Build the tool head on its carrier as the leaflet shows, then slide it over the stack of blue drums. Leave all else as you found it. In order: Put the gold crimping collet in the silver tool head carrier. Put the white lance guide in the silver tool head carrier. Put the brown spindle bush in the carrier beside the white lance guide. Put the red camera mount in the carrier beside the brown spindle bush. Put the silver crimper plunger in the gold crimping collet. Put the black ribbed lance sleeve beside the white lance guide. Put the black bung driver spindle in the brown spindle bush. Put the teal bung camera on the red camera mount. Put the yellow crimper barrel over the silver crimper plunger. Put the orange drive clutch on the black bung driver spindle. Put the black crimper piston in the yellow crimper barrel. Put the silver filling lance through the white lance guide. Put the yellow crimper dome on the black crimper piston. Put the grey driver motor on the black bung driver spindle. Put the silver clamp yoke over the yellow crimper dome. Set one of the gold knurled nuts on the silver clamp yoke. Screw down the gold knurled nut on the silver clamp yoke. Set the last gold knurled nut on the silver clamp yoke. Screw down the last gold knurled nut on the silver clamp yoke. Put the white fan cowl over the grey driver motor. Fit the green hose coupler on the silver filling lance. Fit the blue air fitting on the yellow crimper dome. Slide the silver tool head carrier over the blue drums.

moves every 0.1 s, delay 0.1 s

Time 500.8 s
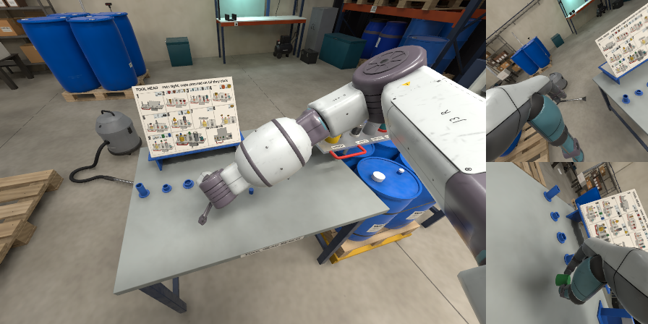C544 R475647361531587539427496568011t522535653i524577654m509556579e575537344 L337553316500600500525500403119t521514652i530370654m506370654e333554192 E486544

R498506497515500488500e466518503
R498506498514500489500e474525501
R499505499510500492500e481519500
R500505499506500495500
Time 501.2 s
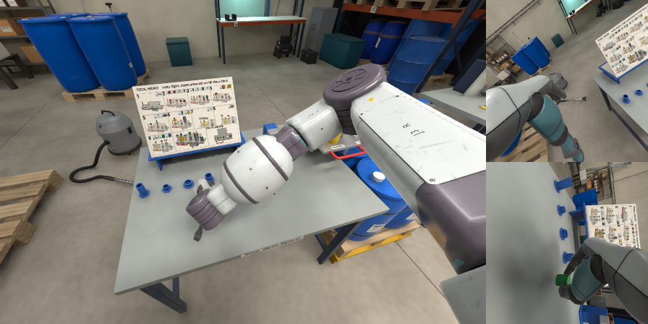C544 R475649361545570555426495567011t522535653i524577654m509556579e561547345 L337554316500600500525500403119t521514652i530370654m506370654e333554192 E486544

R500503499503500497500
hold
hold
hold
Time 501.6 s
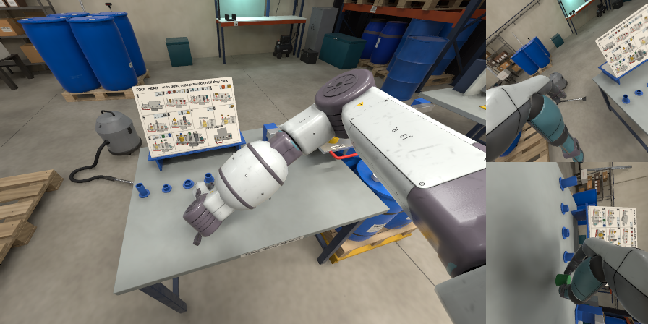C544 R475649361547568557426495567011t522535653i524577654m509556579e559547345 L337554316500600500525500403119t521514652i530370654m506370654e333554192 E486544

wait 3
R500505501498500500500
R500510502496500499500
R500511501
R500509500
